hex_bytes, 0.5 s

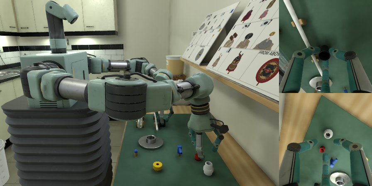R 227 380 578, 17 99 0, -98 17 3, 50, tips 0 -33 147, 29 17 147, -28 16 147. L 125 426 942, 0 100 0, 97 0 23, 29, tips 0 19 147, 21 -12 146, -21 -12 147. Base. Camera 1324, 0 27 96, 100 2 0

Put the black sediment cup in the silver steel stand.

800800800800800800A52800800800800800800800800800800800800800800800AE88008A08048607D38077AC7D5806800800800
